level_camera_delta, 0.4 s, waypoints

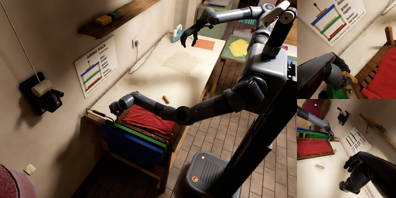R 282 625 1206, 0 100 0, -99 0 -12, 40, tips 17 19 124, 26 75 125, 6 75 125, -15 75 121. L -203 946 853, -4 100 2, 78 5 -62, 10, tips 17 -35 123, 25 -61 124, 6 -61 124, -14 -42 56. Base. Camera 1885, 0 69 73, 100 0 0

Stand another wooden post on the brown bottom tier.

R500500500500500500501t500500500i500500500r500500500 L500503500500500500490t503473488i499515494m500513494r500500500 B500500500
